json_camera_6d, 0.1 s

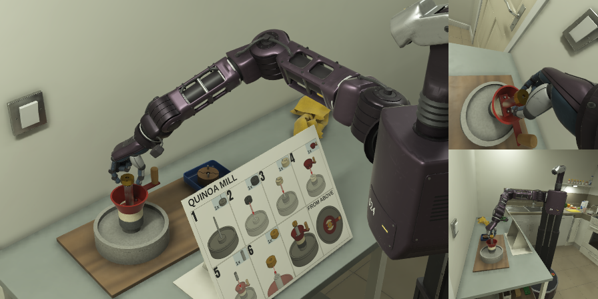R -220 69 1626, 1 82 57, -99 -6 11, 22, tips 13 15 104, 13 64 105, 5 36 60, -8 34 53, -18 33 47. Base. Camera 1175, 1 -82 -57
{"arm": {"position": [-0.220, 0.069, 1.626], "rotation": [-0.127, 0.563, -0.817, -0.992, -0.063, 0.111], "gripper": 0.022, "thumb": [0.013, 0.015, 0.104], "index": [0.013, 0.064, 0.105], "middle": [0.005, 0.036, 0.060], "ring": [-0.008, 0.034, 0.053], "little": [-0.018, 0.033, 0.047]}, "base": [0.000, 0.000, 0.000]}

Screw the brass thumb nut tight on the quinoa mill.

{"arm": {"position": [-0.221, 0.068, 1.627], "rotation": [0.215, 0.551, -0.806, -0.977, 0.125, -0.175], "gripper": 0.023, "thumb": [0.013, 0.015, 0.104], "index": [0.013, 0.064, 0.105], "middle": [0.005, 0.036, 0.062], "ring": [-0.008, 0.034, 0.054], "little": [-0.018, 0.033, 0.048]}, "base": [0.000, 0.000, 0.000]}
